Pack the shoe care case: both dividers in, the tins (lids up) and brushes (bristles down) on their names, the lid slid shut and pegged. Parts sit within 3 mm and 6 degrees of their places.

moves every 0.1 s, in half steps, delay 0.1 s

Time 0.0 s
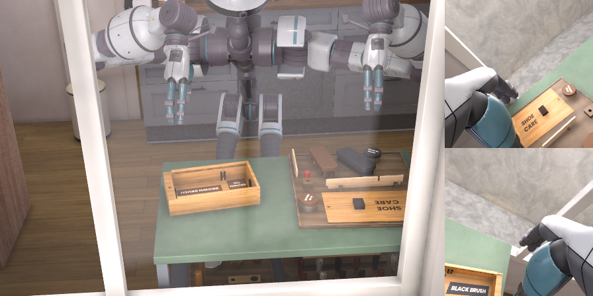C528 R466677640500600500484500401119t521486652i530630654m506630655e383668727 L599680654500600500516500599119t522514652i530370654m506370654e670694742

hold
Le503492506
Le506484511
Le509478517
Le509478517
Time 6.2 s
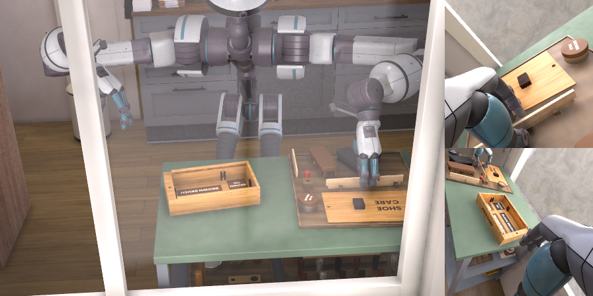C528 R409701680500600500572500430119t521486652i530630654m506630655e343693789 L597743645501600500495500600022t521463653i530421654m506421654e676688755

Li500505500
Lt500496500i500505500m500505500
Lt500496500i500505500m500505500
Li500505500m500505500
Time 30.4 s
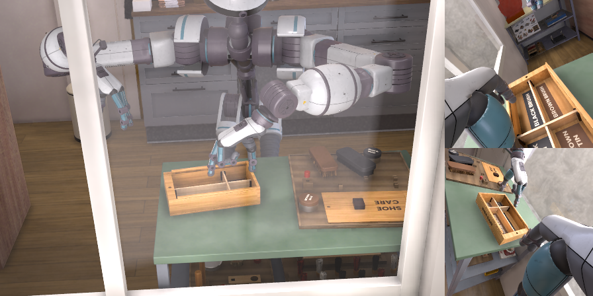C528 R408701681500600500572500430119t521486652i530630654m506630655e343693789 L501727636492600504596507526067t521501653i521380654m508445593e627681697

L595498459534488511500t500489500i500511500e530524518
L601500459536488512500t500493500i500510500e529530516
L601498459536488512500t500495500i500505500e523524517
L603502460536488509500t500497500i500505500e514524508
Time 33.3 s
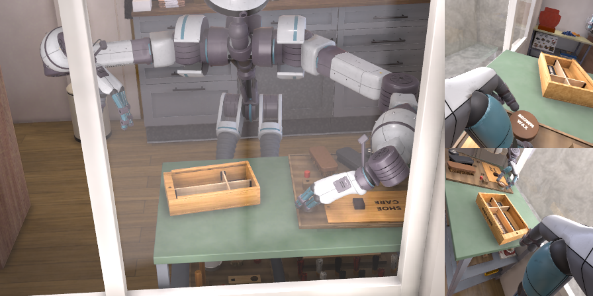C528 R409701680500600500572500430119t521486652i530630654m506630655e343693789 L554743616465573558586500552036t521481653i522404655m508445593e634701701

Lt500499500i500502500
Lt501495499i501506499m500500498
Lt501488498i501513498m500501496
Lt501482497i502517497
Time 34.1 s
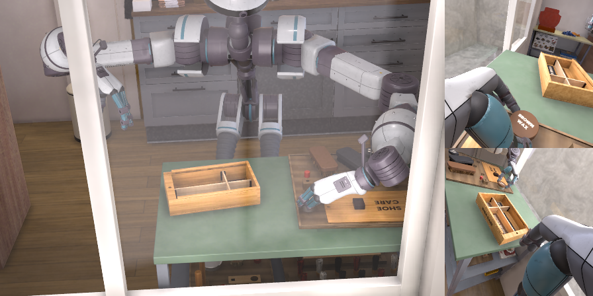C528 R409701680500600500572500430119t521486652i530630654m506630655e343693789 L554743616465573558586500552029t521477653i522409655m508446586e634701701

Li503519496m500500496
L500494500e501490501
L500482500m500500496
L499458501
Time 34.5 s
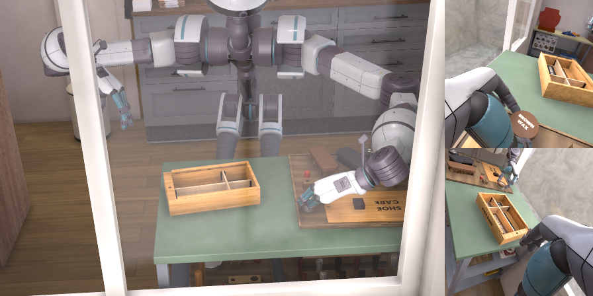C528 R409701680500600500572500430119t521486652i530630654m506630655e343693789 L554742616465573559586500552029t521477653i522409655m508446582e634701701

L496436504500502500500
L483420512497510500500i502518496m500498499e493466493
L465420522493520502500e484464488
L448440534492530500500e474472484
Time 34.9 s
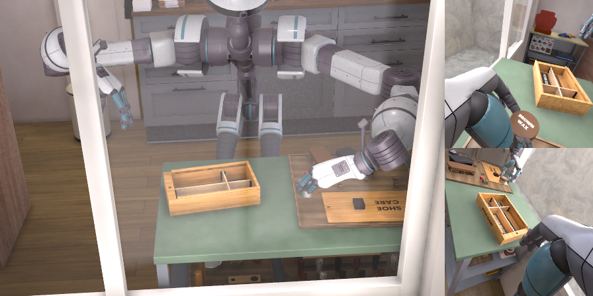C528 R409701680500600500572500430119t521486652i530630654m506630655e343693789 L551727619469575559589501546030t521477653i522409655m508444579e633694700

L440470539490534499500e468486478
L436488541489538500500e463494475
L437496539490538502500e461496477
L437494539490538502500e460494478
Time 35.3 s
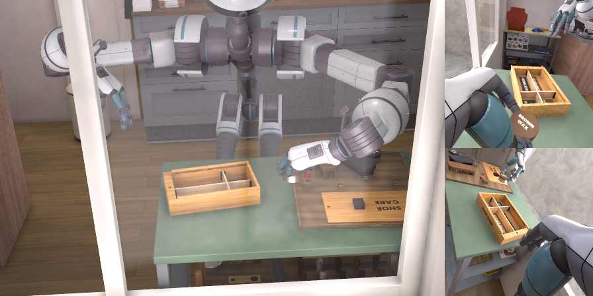C528 R409701680500600500572500430119t521486652i530630654m506630655e343693788 L539723627484579559598504521030t521477653i522409655m508444579e626691696

L437496542489536500500t502480496e460496475
L436494544489536500500e460496478
L436496544489536500500e459494480
L437494542490538502500e454492478
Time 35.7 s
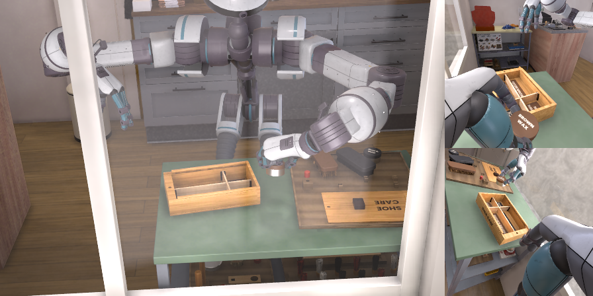C528 R409701680500600500572500430119t521486652i530630654m506630655e343692789 L527722636498584554600505495030t521477653i522409655m508444579e618690692

L439496544490538502500e453492477
L439498544490536499500e452494478
L436494544489536500500e449490478
L437494545489536500500e452490481
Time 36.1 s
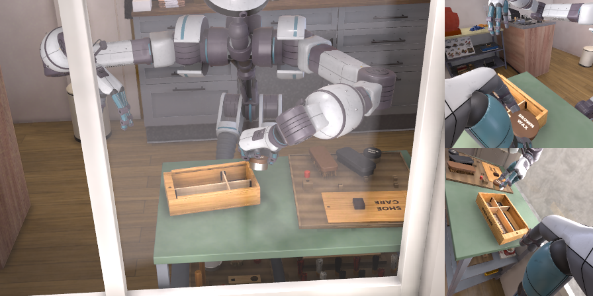C528 R409701680500600500572500430119t521486652i530630654m506630655e343692789 L515722644511588546595504469030t521477653i522409655m508444579e609689687

L437496545489538500500e450490483
L441504541489534500500e450494483
L448516536492530500500e453500485
L467528526494522500500e472510492
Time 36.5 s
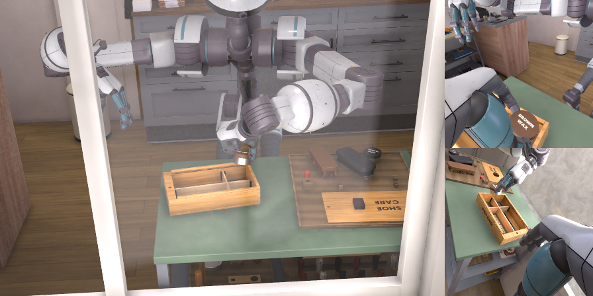C528 R409701680500600500572500430119t521486652i530630654m506630655e343693788 L504723652521591535585501447030t521477653i522409655m508444579e599687684

L483532512e487514496
L496526501e500512500
hold
hold
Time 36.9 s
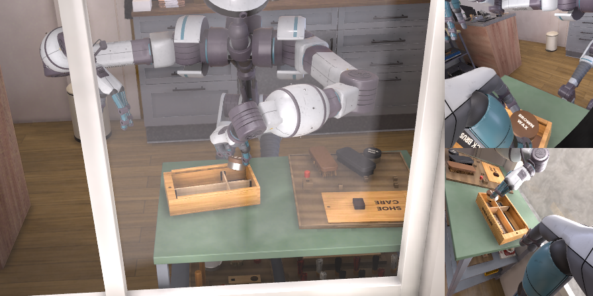C528 R409701680500600500572500430119t521486652i530630654m506630655e343693788 L502728654523592533582500443030t521477653i522409655m508444579e597689683

hold
hold
L499506501497500503500
L497514503496500504500
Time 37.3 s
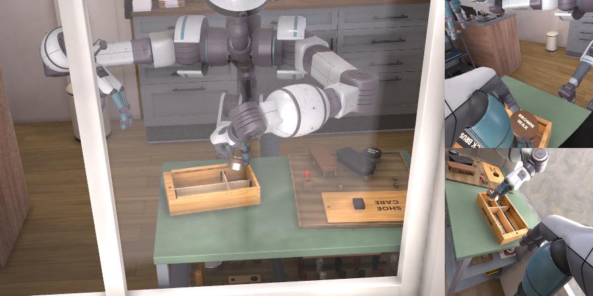C528 R409701680500600500572500430119t521486652i530630654m506630655e343693788 L502728654523592533582500443030t521477653i522409655m508444579e597689683

L499526504494500503500
L500536503494500503500t503481497
L500544503
L500542500e504518501
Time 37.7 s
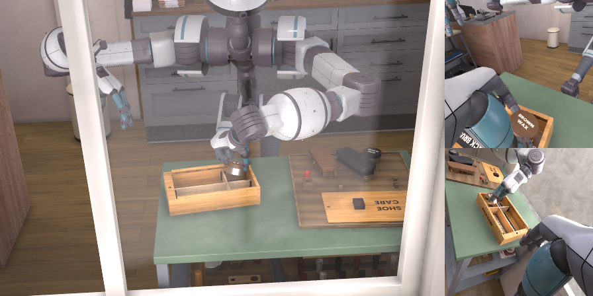C528 R409701680500600500572500430119t521486652i530630654m506630655e343693788 L501735655520593529582500443030t522477653i522409655m508444579e600694684

L499532499e501510501
L499520499
hold
hold
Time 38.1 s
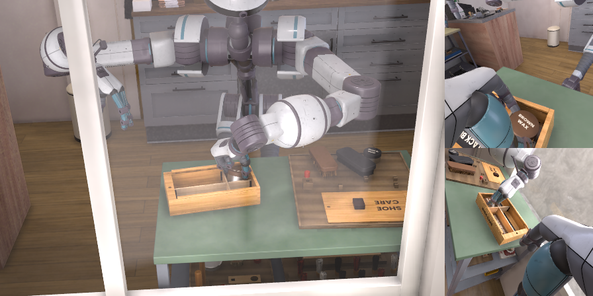C528 R409701680500600500572500430119t521486652i530630654m506630655e343693789 L501740655520593530582500443030t523477653i522409655m508444579e600695684

hold
hold
L500500500t500490499i501509499
Lt500501500i500501500
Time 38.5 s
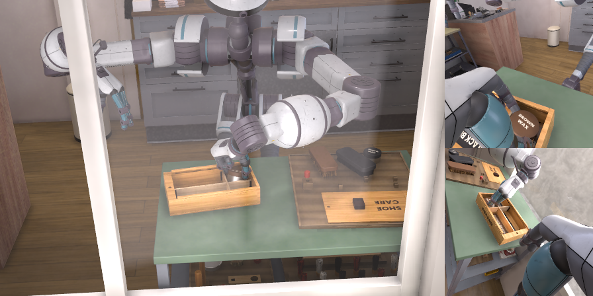C528 R409701680500600500572500430119t521486652i530630654m506630655e343693789 L501740655520593529582500443031t523478653i522408655m508444579e600695684

Li500499500
hold
Lt500501500i500499500
Li500499500
Lt499504500i499497500
Li499496500
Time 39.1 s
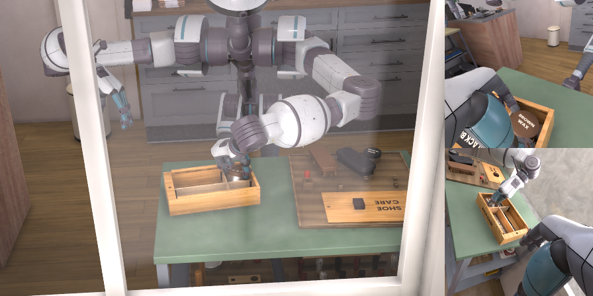C528 R409701680500600500572500430119t521486652i530630654m506630655e343693789 L501740655520593529582500443033t523479653i522407655m508444579e600695684

Lt499504500
Lt499504500i500495500
Lt499504500
Li499495500
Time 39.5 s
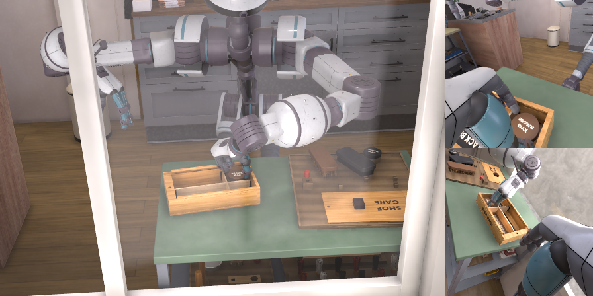C528 R409701681500600500572500430119t521486652i530630654m506630655e343693789 L501740655520593530582501443035t523480653i522406655m508444579e600695684

L499496499t498505500
L500486497
L500468497i499495500
L499450499i500499500
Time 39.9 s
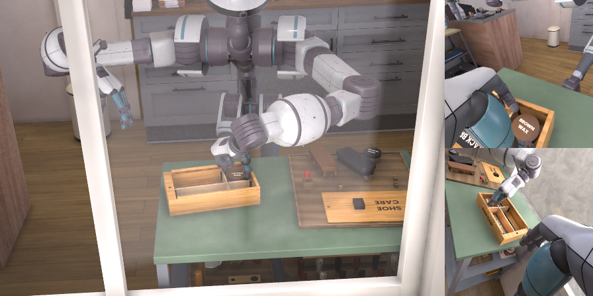C528 R409701680500600500572500430119t521486652i530630654m506630655e343693789 L501737654520593530582501443041t522484653i521401655m508444579e599694684

L500446500t500499500i500502500m500500501e496470499
L500458500t500497500m500501506
L500474500t500496500m500500507
Lm500500507
